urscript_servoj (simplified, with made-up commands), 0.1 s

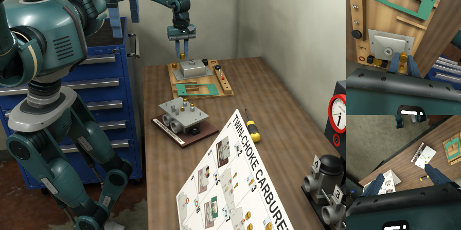R joints 148 32 -115 93 -43 98 -127, 389 -147 411, 0 0 -100, 0 100 0, 110. L joints 110 77 -115 112 -88 84 -31, 390 382 114, -1 1 -100, -90 -43 1, 22. Torso joints 420. Base. Camera 738 -925 674, -25 80 -54, 96 26 -5
right: servoj([2.5837, 0.5504, -2.0143, 1.6182, -0.7420, 1.7108, -2.2128])
right: rq_move(0)
left: servoj([1.9231, 1.3522, -2.0116, 1.9544, -1.5376, 1.4683, -0.5389])
left: rq_move(205)
set_torso([0.420])
set_base([0.000, 0.000, 0.0000])

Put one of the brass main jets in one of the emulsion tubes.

right: servoj([2.5849, 0.5497, -2.0134, 1.6136, -0.7401, 1.7144, -2.2143])
left: servoj([1.9188, 1.2071, -1.9977, 1.9698, -1.4929, 1.4458, -0.2346])
left: rq_move(218)
set_torso([0.418])
set_base([0.000, 0.000, 0.0004])
